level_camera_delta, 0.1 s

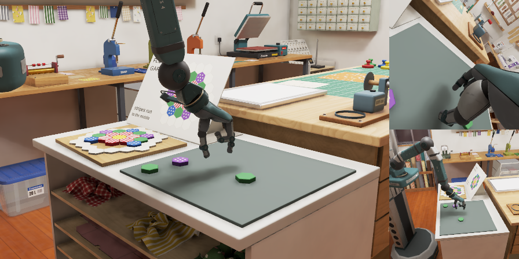R 57 337 1067, 6 100 -5, 89 -3 45, 34, tips 15 13 124, 15 80 125, 6 44 74. Base. Camera 399, 0 25 97, 100 1 0

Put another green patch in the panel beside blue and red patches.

R538502457501513502499t500500500i500500500m500500500 B500500500
